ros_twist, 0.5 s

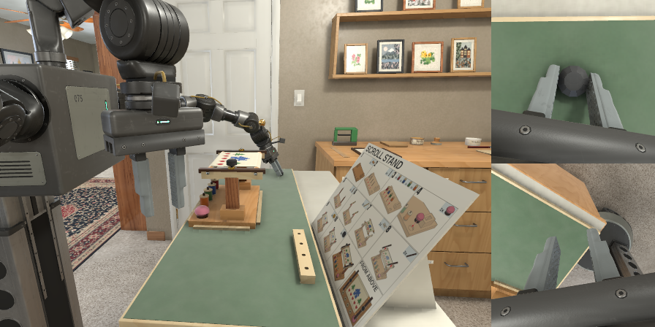R 400 -400 264, 0 0 -100, -81 -59 0, 31. L 724 518 35, 46 -19 -87, -39 -92 0, 31. Base. Camera 493 -740 399, 5 97 -24, 100 -5 -1

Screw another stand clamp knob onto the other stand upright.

right_twist: {linear: {x: 0.000, y: 0.000, z: 0.000}, angular: {x: 0.00, y: 0.00, z: 0.00}}
right_gripper: {position: 0.031}
left_twist: {linear: {x: -0.127, y: -0.063, z: 0.021}, angular: {x: 0.00, y: 0.01, z: -0.01}}
left_gripper: {position: 0.000}
cmd_vel: {linear: {x: 0.000, y: 0.000}, angular: {z: 0.000}}
